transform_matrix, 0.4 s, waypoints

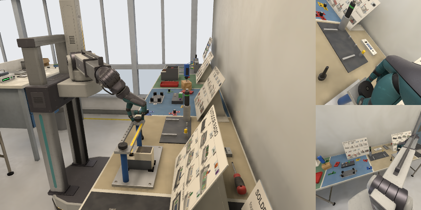R 531 -502 168, 0 0 -100, 92 38 0, 14, tips 16 23 122, 15 68 123, 6 36 87, -8 31 78, -18 32 70. Base. Camera 771 -1476 587, -14 93 -34, 99 14 -3
matrix: -0.383 0.924 0.002 0.531 0.924 0.383 -0.003 -0.502 -0.004 0.000 -1.000 0.168; gripper: 0.014; thumb: 0.016 0.023 0.122; index: 0.015 0.068 0.123; middle: 0.006 0.036 0.087; ring: -0.008 0.031 0.078; little: -0.018 0.032 0.070
base: 0.000 0.000 0.000

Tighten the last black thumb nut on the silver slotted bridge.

matrix: -0.150 0.989 -0.003 0.530 0.989 0.150 0.004 -0.503 0.004 -0.003 -1.000 0.167; gripper: 0.000; thumb: 0.016 0.039 0.119; index: 0.016 0.056 0.121; middle: 0.006 0.034 0.081; ring: -0.008 0.030 0.073; little: -0.016 0.031 0.066
